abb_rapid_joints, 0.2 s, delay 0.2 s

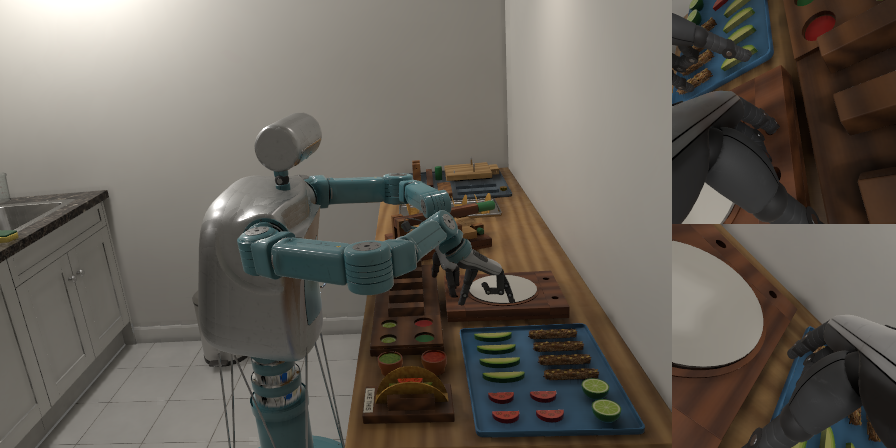R joints 104 36 -94 102 -123 73 -108, 599 -139 68, 0 0 -100, 100 -1 0, 71, tips 15 -12 123, 15 105 124, 6 43 75. L joints 95 21 -83 94 81 -72 9, 503 8 41, -10 21 -97, -42 87 24, 71, tips 15 13 123, 18 -102 125, 6 -44 75. Torso joints 228. Base. Camera 481 -1487 734, -16 94 -31, 99 13 -11
T_ROB_R: MoveAbsJ [104.3,35.9,-94.3,101.6,-123.4,73.2,-107.8], vmax, fine, tool0;
T_ROB_R: g_MoveTo 71.4;
T_ROB_R: Set_thumb [15.5,-12.1,123.1];
T_ROB_R: Set_index [15.4,105.4,123.5];
T_ROB_R: Set_middle [6.0,43.3,74.7];
T_ROB_L: MoveAbsJ [94.7,20.7,-83.1,93.8,80.5,-72.0,8.9], vmax, fine, tool0;
T_ROB_L: g_MoveTo 70.7;
T_ROB_L: Set_thumb [14.9,12.7,122.7];
T_ROB_L: Set_index [18.2,-102.0,125.2];
T_ROB_L: Set_middle [5.8,-44.0,74.9];
Set_torso [227.7];
Set_base [0.0,0.0,0.0];

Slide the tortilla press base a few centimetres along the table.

T_ROB_R: MoveAbsJ [104.4,36.0,-94.3,101.8,-123.5,73.3,-107.7], vmax, fine, tool0;
T_ROB_R: Set_thumb [15.3,-11.5,123.1];
T_ROB_R: Set_index [15.5,105.5,123.5];
T_ROB_R: Set_middle [6.5,43.4,74.6];
T_ROB_L: MoveAbsJ [94.6,20.5,-83.2,94.1,81.1,-72.2,7.9], vmax, fine, tool0;
T_ROB_L: g_MoveTo 68.1;
T_ROB_L: Set_thumb [15.4,12.4,122.9];
T_ROB_L: Set_index [22.2,-97.5,126.2];
T_ROB_L: Set_middle [5.8,-44.0,74.8];
